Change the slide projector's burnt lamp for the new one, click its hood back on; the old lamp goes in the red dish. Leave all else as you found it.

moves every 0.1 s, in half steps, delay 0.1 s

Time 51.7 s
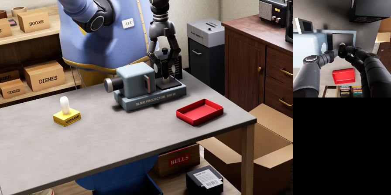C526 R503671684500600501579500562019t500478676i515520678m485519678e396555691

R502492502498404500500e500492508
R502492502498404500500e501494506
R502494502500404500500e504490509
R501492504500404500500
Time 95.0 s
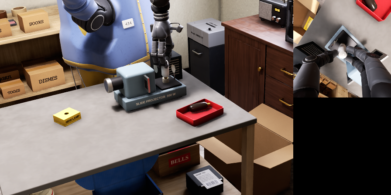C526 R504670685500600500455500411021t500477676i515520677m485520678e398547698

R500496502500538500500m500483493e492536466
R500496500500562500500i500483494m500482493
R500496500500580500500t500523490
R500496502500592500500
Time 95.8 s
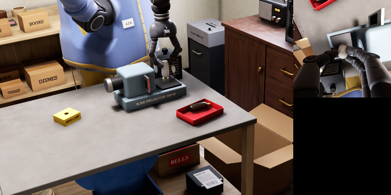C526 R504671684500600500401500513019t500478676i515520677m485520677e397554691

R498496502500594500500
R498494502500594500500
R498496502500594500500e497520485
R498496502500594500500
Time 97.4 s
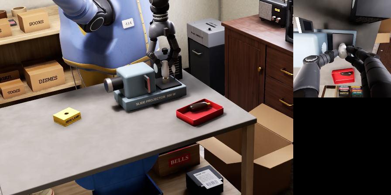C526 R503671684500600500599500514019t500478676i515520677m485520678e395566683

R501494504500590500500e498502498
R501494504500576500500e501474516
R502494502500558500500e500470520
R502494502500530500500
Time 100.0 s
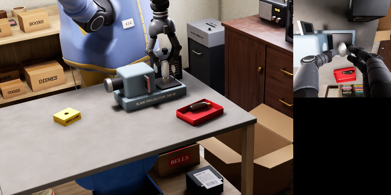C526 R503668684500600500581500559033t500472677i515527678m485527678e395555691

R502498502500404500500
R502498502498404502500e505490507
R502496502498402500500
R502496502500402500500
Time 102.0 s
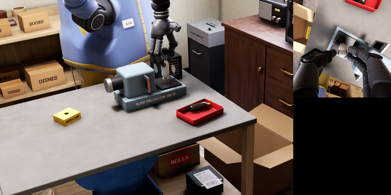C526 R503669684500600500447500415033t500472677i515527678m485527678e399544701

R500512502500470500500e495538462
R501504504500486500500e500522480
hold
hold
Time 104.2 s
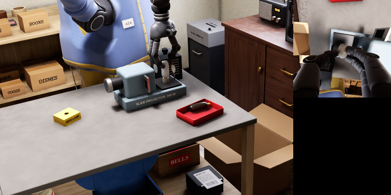C526 R504671684500600500405500467019t500477676i515519677m485518678e397553692

R500496502500594500500
R500496500500594498500
R500496502500594498500e495520483
R500496502500594500500
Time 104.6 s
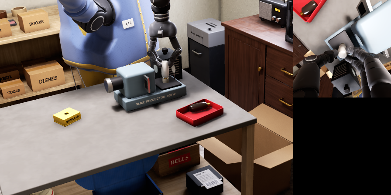C526 R504671684500600500407500538019t500477676i515519677m485519678e396557689

R500496500500592500500
R500496502500594500500e495520485
R498496502500594498500
R498496502500594498500
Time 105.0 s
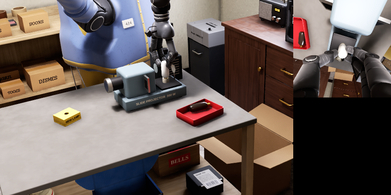C526 R504671684500600500455500589019t500477676i515519677m485519678e396560687

R498496502500592500500e498518487
R498496502502592500500
R498496502502594500500
R497496504500594500500e498516489
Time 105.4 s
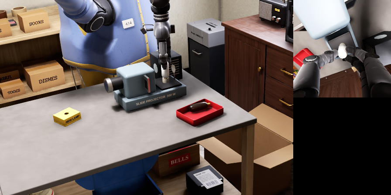C526 R503671684500600501533499594019t500478676i515519678m485519678e395563685

R499496504500594500500
R497496504500594500500e496518487
R497496504500594500500
R499496504500594500500
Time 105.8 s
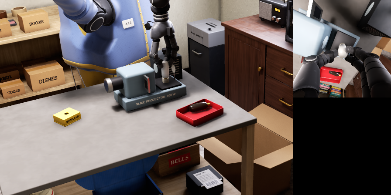C526 R503671684500600500587500549019t500478676i515519678m485519678e395565683

R499494504500592500500e498514491
R499494504500594500500
R499496504500590500500
R499496504500578500500e499478514
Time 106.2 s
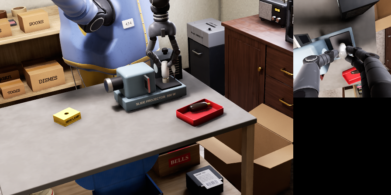C526 R503671684500600500599500483019t500478676i515519678m485519678e395567682

R499494504500560500500e498470522
R499494504498532500500
hold
hold
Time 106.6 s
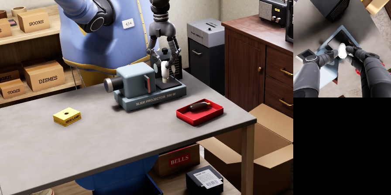C526 R503671684500600500593500463019t500478676i515519678m485519678e395563685

R500494502500500500500t500521491i500484494m500483493
Rt500510497i500492498m500492498
Rt500499500i500501500m500501500
Rt500498500i500502500m500502500
Rt500497500i500503500m500503500
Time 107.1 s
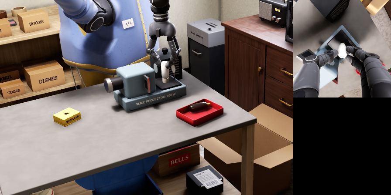C526 R503671684500600500593500463025t500475677i515522678m485521678e395563685

Rt500497499i500503499m500503499
Rt500496500i500505500m500506500
Rt500498500i500505500
hold
R499492504500490500500i500502500
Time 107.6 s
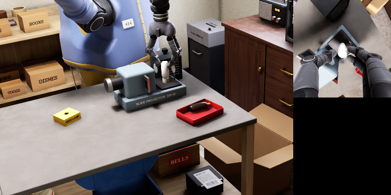C526 R503671684500600500593500464033t500472676i515527678m485527678e395563685

R500484502500476500500
R500484502500460500500
R500492502500444500500
R500498502500428500500e501480514
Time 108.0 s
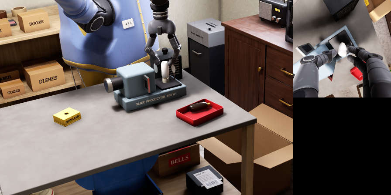C526 R503669684500600500600500492033t500472676i515527678m485527678e395560687

R500498502498416500500
R500494502498408500500
R500496502500406500500
R500498502500404500500e503492507
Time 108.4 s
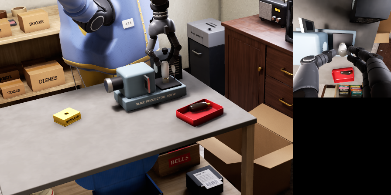C526 R503669684500600501577499563033t500472676i515527678m485527678e395555691

R502498502498404500500
R502498502498404500500e505490507
R502496502498404500500
R502496502498404500500
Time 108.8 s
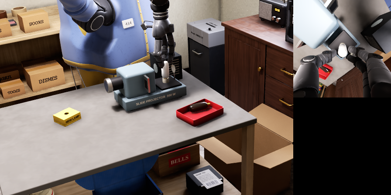C526 R503669684500600500524499597033t500472676i515527678m485527678e396552693

R500496502498404502500e506490509
R502496502500404500500
R502498502500404500500
R501498504498404500500
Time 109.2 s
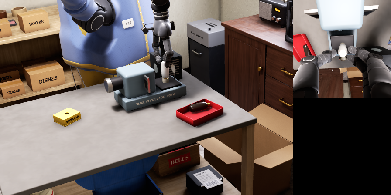C526 R503669684500600500444500583033t500472676i515527678m485527678e398549696

R501496506498404500500
R499496504498402500500e504488511
R501496504500402500500
R499498504500404502500
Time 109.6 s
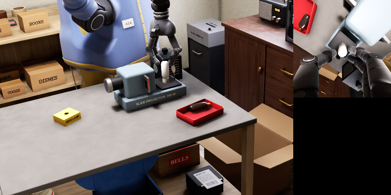C526 R504669684500600500405500533033t500472676i515527678m485527678e399545700

R501496504498404500500e506488513
R499496504498404500500
R499496504500402500500
R499496504500402500500
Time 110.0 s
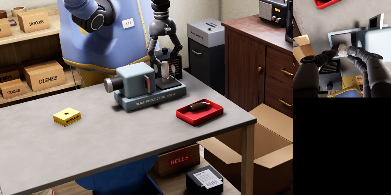C526 R504668684500600500412500452033t500472676i515527678m485527678e401540704

R499498504500412500500e496510491
R499498504498424500500e482542456
R498504502500442500500e482554446
R498510502500458500500e490548453
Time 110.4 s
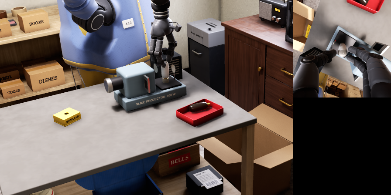C526 R503669684500600500445500417033t500472676i515527678m485527678e398546699

R501508504500474500500e496534467
Re499516484
R501498504
hold
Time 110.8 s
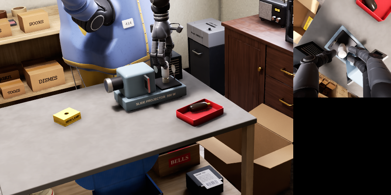C526 R503670685500600500455500411033t500472676i515527678m485527678e398550695

Rm500499500
Rt500505500i500495500m500494500
hold
Rt500505500m500494500
Rt500499500i500495500m500494500
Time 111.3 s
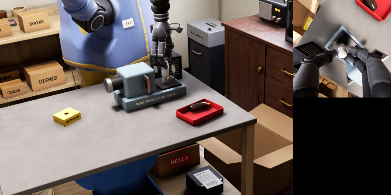C526 R504671685500600500455500411025t500475677i515523678m485522678e398550695

Rt500499500i500495500m500494500
Rm500499499
Ri500499500
Rt500511497i500494498m500492497
Rt500519493i500488495m500485495
Rm500484495
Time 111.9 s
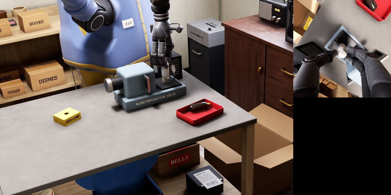C526 R503671685500600500455500411020t500476676i515519678m485519678e398550695

R500496502500516500500i500488495e494526477
R500496502500544500500i500488496e492542464
R500496502500568500500t500517493i500487495m500484494
R500496502500584500500t500520492i500486495m500483494e497522483
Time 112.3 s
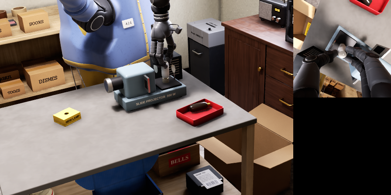C526 R503671684500600500425500434020t500476676i515519677m485518678e397555691

R502496502500592500500t500523490i500483493m500481492
R500496500500594500500e497520483
R500496500500594500500t500523490e499508494
R500496500500592500500m500481493
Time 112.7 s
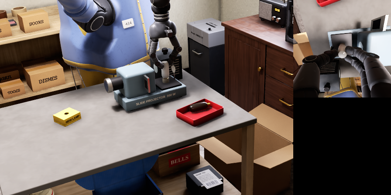C526 R504671684500600500400500500019t500477676i515518677m485518678e397557689

R500496500500592500500
R500496500500592500500
R500496500500594500500e496516487
R500496500500592500500
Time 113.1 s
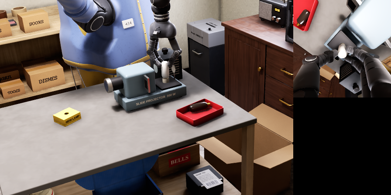C526 R504671684500600501424499565019t500477676i515518677m485518678e396559687

R498496500500594500500e494518487
R498496500498594500500
R498496500498594500500e496518487
R498496502500594500500
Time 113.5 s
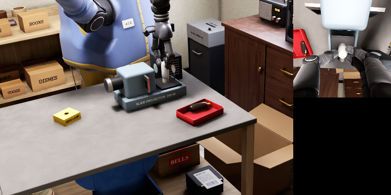C526 R503671684500600500476500597019t500477676i515519677m485519678e396562685

R498496502500594500500
R498496502500594500500e496518489
R498496502500596500500
R498496502500596500500
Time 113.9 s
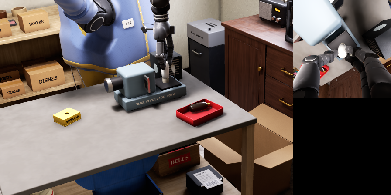C526 R503671684500600500554500584019t500477676i515519677m485519678e395565683

R498496502500594500500e498516487
R498496502500594500500
R498496502500594500500
R499496504500586500500e500498502
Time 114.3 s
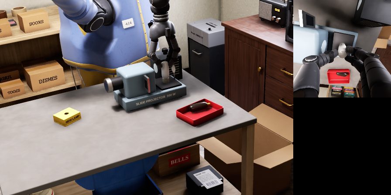C526 R503671684500600500593500536019t500477676i515519677m485519678e395567682

R499496504500576500500e501474518
R500494502500566500500
R500494502500562500500
R498496502500560500500t500520492i500484494m500482493e498488510
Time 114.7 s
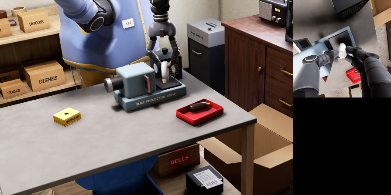C526 R503671684500600500599500483019t500477676i515519677m485519678e395563684

R500496502500560500500t500516493i500487495m500484494e501476518
R499494504500558500500t500519493i500485495m500483494
R498494502500552500500t500521491i500485494m500480492
R498496500500548500500t500522491m500477491
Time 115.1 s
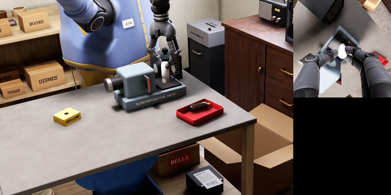C526 R504671685500600500581500441018t500478676i515516677m485521679e396560687

R496496499500544500500
R496496499500532500500m500475490
R494496499500518500500
hold
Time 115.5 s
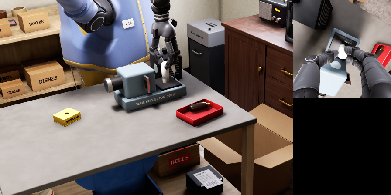C526 R504671685500600500569500428018t500479676i515514677m485522679e396561686

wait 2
Rt500510496i500494497m500486495
R494496501t500499500i500499500m500499500
Rt500498500i500501500m500501500
Rt500497500i500503500m500502500
Rt500496500i500504499m500502499
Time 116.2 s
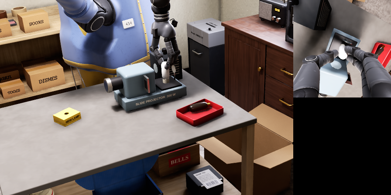C526 R504671685500600500569500427022t500477676i515516678m485525680e396561686

Rt500492500i500512500m500507499
Rt500484501i500523500m500516499
Rt500477501i500533499m500521499
Rt500473500i500533499m500524499
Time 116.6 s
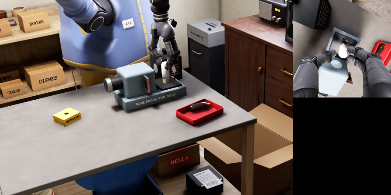C526 R503671684500600500568500427046t500466676i515532678m485535679e395561686

Rt500472500i500527500m500525499
Rt500471500i500524501m500526500
Rt500475501i500524501m500526500
Rt500485500i500518500m500520500
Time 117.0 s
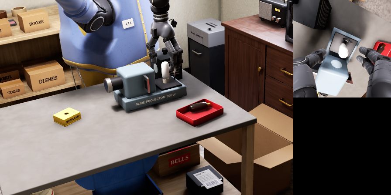C526 R503671684500600500568500427113t500431677i515567678m485565679e396561686

Rt500490499
Rt500495499
hold
Ri500501500
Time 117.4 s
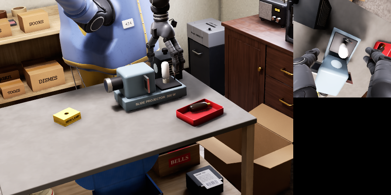C526 R503671684500600500568500427140t500418677i515581678m485581678e396561686

hold
hold
hold
R500486502
R500466502
